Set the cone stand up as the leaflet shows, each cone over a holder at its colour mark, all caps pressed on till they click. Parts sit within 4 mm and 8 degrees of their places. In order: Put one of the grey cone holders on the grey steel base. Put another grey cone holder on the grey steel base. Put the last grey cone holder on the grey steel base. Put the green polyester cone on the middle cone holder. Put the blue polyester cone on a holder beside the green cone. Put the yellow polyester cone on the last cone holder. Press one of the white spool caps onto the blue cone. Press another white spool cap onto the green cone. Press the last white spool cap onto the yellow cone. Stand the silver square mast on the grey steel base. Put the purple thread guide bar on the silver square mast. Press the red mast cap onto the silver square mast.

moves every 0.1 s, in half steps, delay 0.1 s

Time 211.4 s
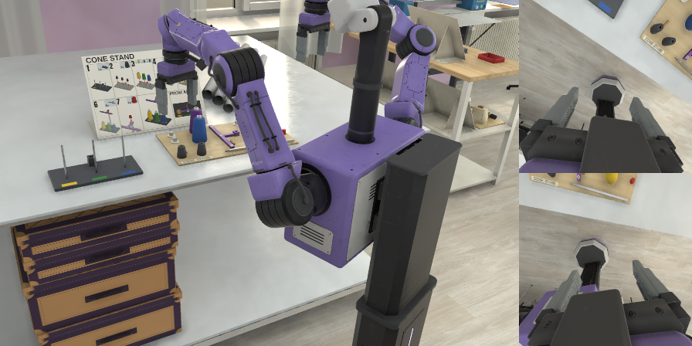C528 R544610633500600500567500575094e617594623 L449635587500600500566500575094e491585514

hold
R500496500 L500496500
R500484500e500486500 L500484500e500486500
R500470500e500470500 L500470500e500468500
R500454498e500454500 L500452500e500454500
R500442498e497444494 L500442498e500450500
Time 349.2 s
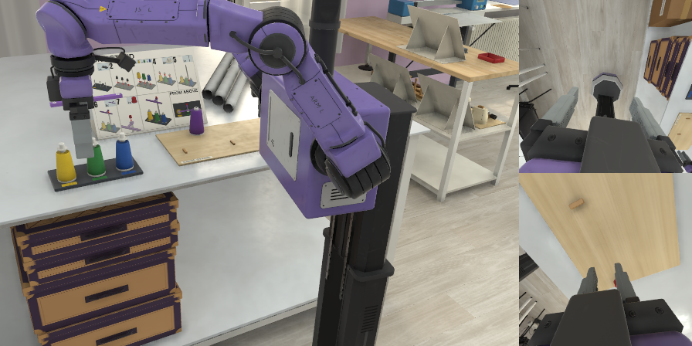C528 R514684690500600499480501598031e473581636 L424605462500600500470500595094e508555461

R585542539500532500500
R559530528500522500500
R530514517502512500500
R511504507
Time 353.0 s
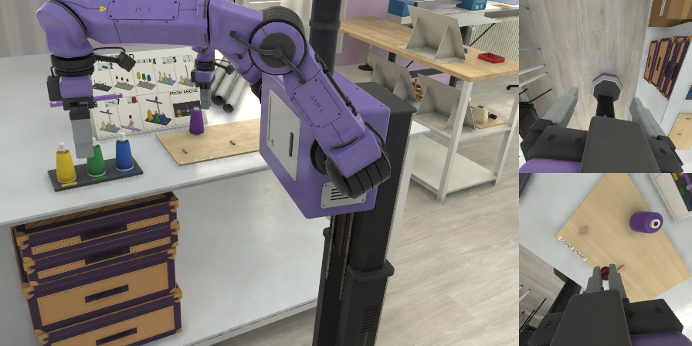C528 R459663664500600501512499599015e458567592 L424605462500600500470500595094e508555462

R386452448e501498439
R384452449498502500500e502500447
R384452449498504502500e503500455
R384450449e502502464
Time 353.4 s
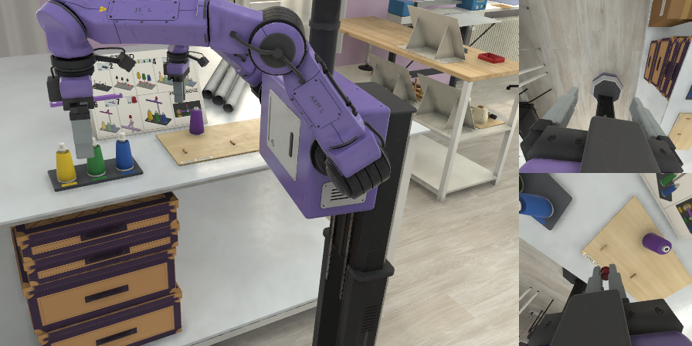C528 R439655654501600500514500599015e458567580 L424605462500600500470500595094e508555462

R386452448500504502500
R386452448
R386452448500504500500
R386450448e492510499
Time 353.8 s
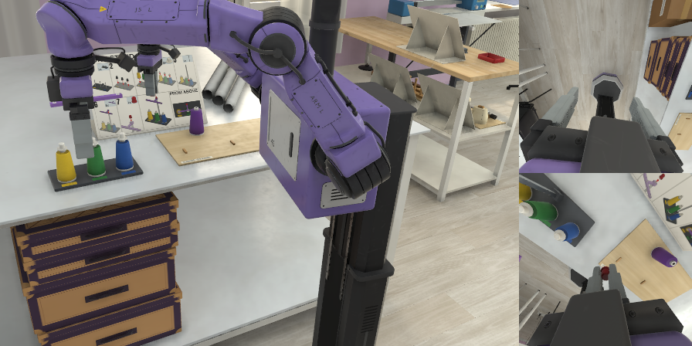C528 R418646644500600500516500599015e458567574 L424605462500600500470500595094e508555461

R388452448498504500500e487514506
R388452448e483518514
R388452448498504502500e483518524
R388454450500504502500e480524534
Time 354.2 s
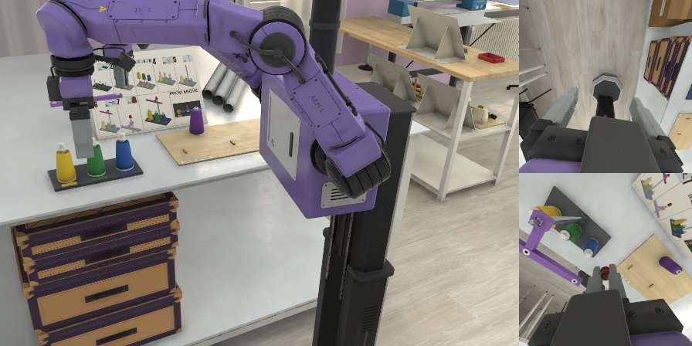C528 R397637635501600500518500598015e456570575 L424605462500600500470500595094e508554461

R388454450500504502500e475532545
R392458454e470542556
R420480465
R449506478498502502500
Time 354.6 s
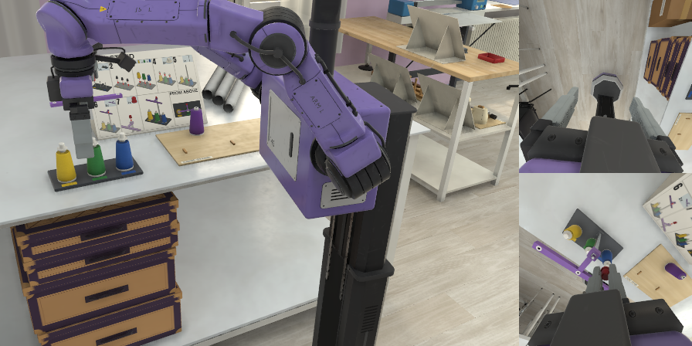C528 R378629625501600500520500598015e451575582 L424605462500600500470500595094e508555461

R477516491
hold
hold
hold
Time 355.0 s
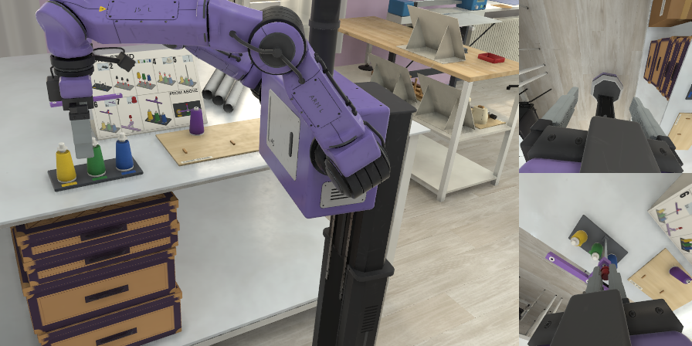C528 R373631623500600500521500598015e449580586 L424605462500600500470500595094e508554461

hold
R500500500
R498504498
R498508496
R498512496
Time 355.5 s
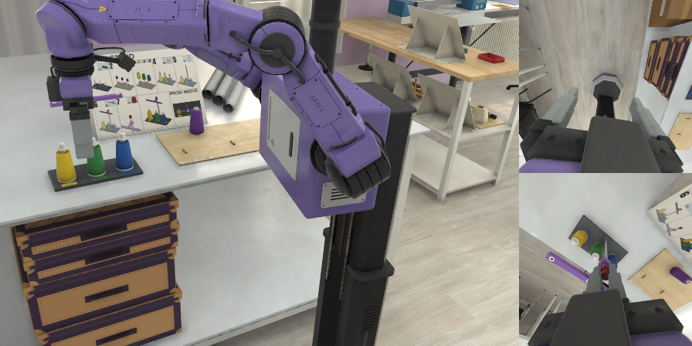C528 R373631623500600500521500598015e449580586 L424605462500600500470500595094e508554461

R500512498
R500512502
R500512504
R499512506
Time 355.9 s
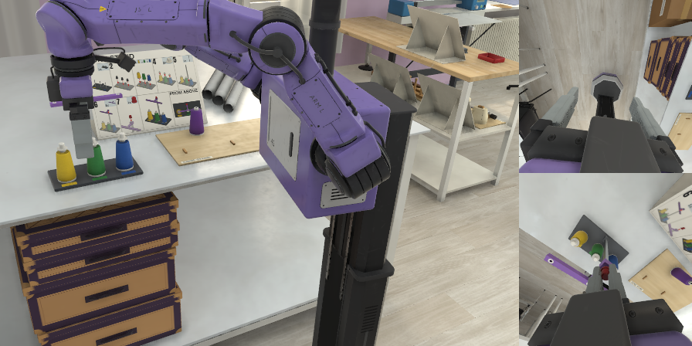C528 R373633623500600500521500598015e448580586 L424605462500600500470500595094e508554461

R499510506
R499510506
R499512506
R499514506
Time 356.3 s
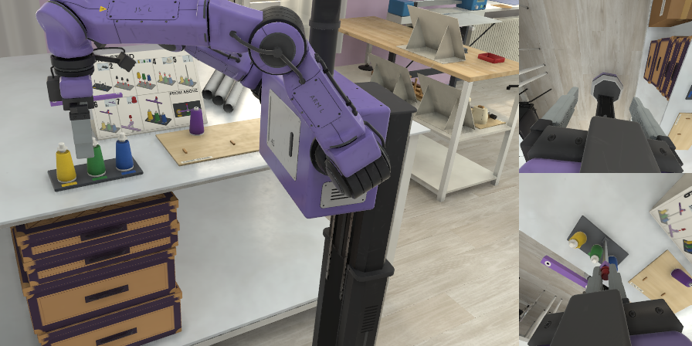C528 R373635624500600500521501598015e448581586 L424605462500600500470500595094e508554461

R497514506
R495514509
R495510507
R498506502
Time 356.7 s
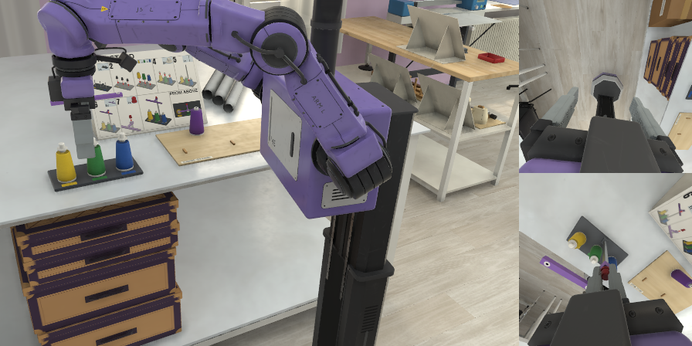C528 R373635625500600500521500598015e447582588 L424604462500600500470500595094e508554461

R500502498
R502502496
R503500492
R505500491
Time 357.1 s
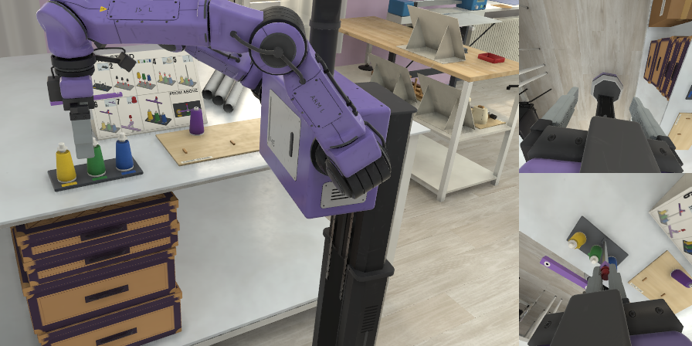C528 R372635624500600499521501598015e448582587 L424605462500600500470500595094e508554461

R505500491
hold
hold
hold
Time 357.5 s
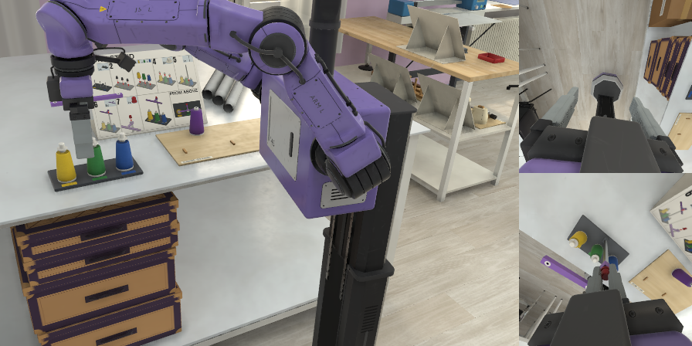C528 R373635623500600500521500598015e448580585 L424605462500600500470500595094e508554461

R498502502
R498502504
R495502509
R495502513
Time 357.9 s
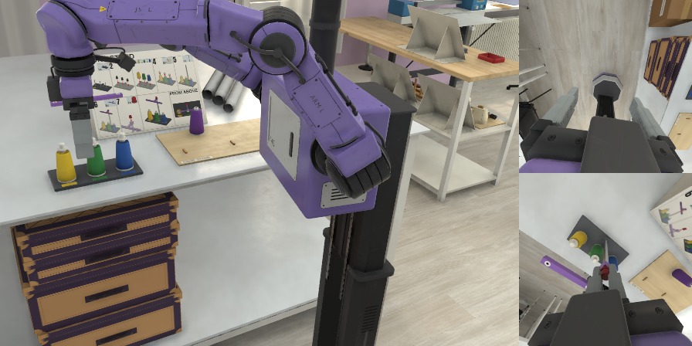C528 R373635623500600499521501598015e448581586 L424605462500600500470500595094e508554461

hold
R498502504
R502502496
R503502492
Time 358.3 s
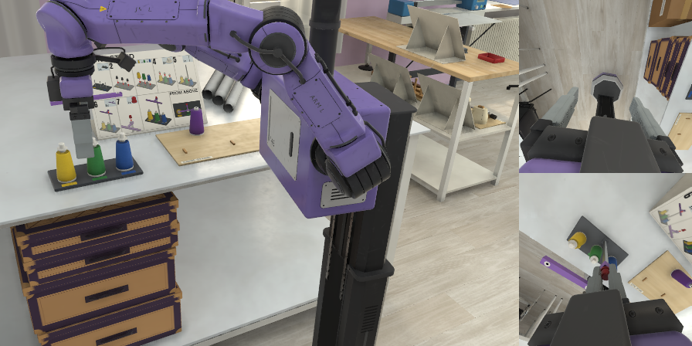C528 R372635625500600499521501598015e448582588 L424605462500600500470500595094e508554461

R505502491
R503502494
R502502496
R502502498
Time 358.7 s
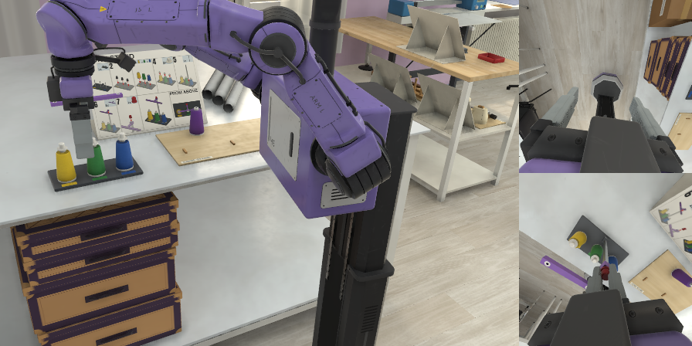C528 R373635623499600500521500598015e448581585 L424605462500600500470500595094e508554461

hold
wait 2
R500502498500500500516
hold
hold
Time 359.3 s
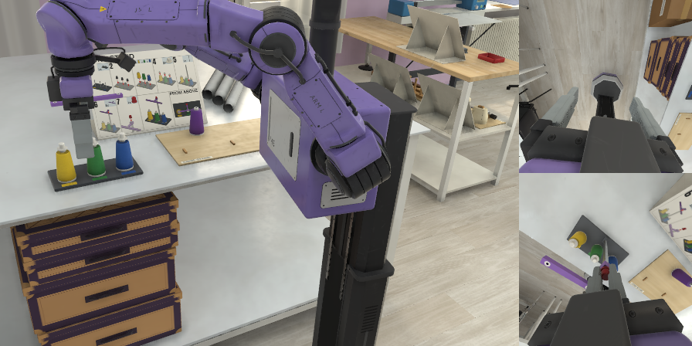C528 R373636623499600500521500598029e448580585 L424605462500600500470500595094e508554461

R500500500
R500494500
R502470500
R510442497500500500516e510482503
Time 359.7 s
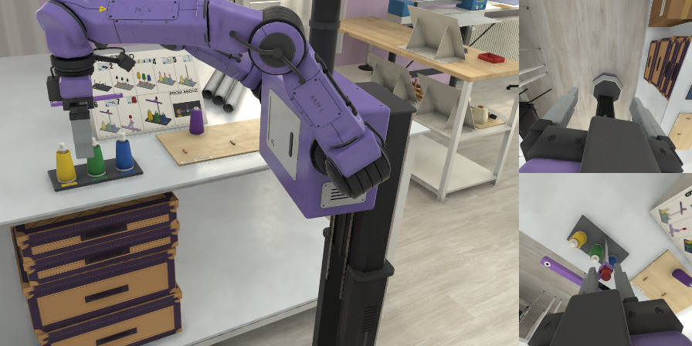C528 R373635623500600500521500598031e448580585 L424605462500600500470500595094e508554461

R539430488e527454471
R572434478500500500516e545434437
R599446471e561424415
R607456468500500500507e565434414
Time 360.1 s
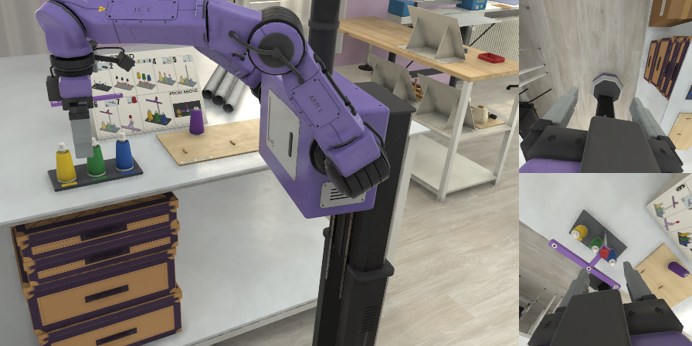C528 R381624621499600500521500598063e453573580 L423605463500600500470500595094e508555461

R594468473
R568480482
R537492492
hold
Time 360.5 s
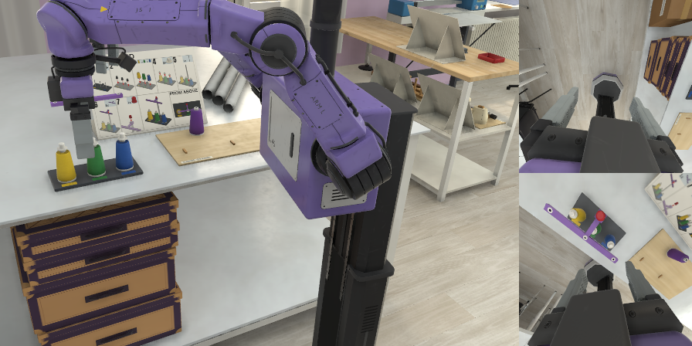C528 R396618616498600500521500598070e464563567 L424605462500600500470500595094e508555461

hold
hold
hold
hold
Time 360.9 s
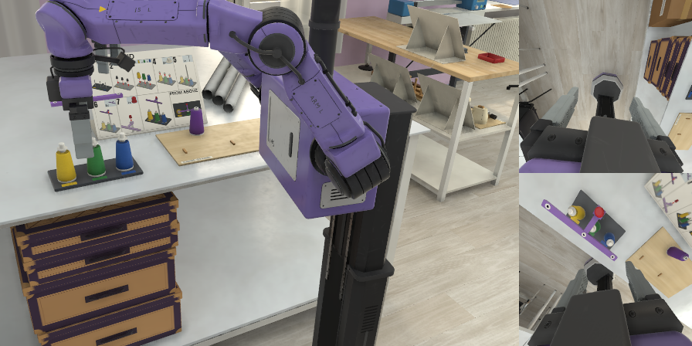C528 R397618617499600500521500598070e465562566 L424605462500600500470500595094e508555461

hold
R500500500
hold
hold
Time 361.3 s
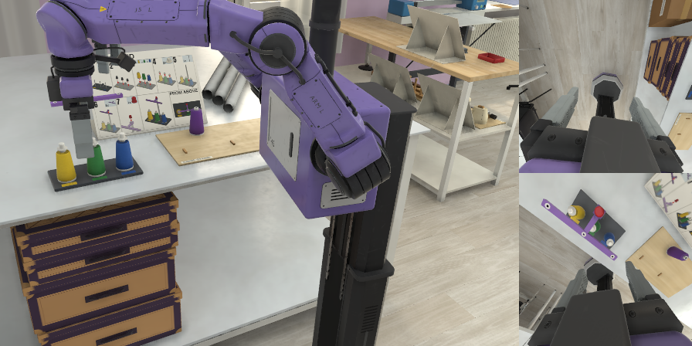C528 R397618617499600500521500598070e465562566 L424605462500600500470500595094e508555461

hold
hold
hold
hold
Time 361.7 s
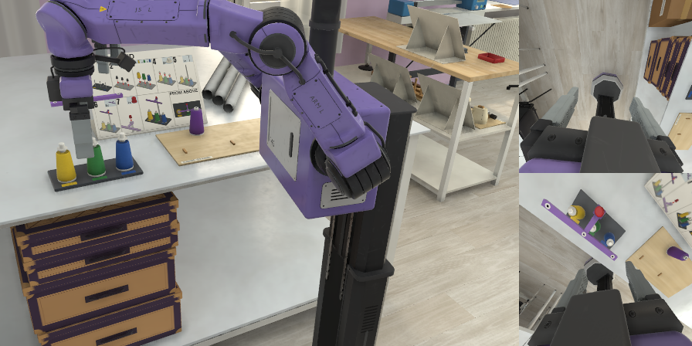C528 R397618616499600500521500598070e465562566 L424605462500600500470500595094e508555461

done
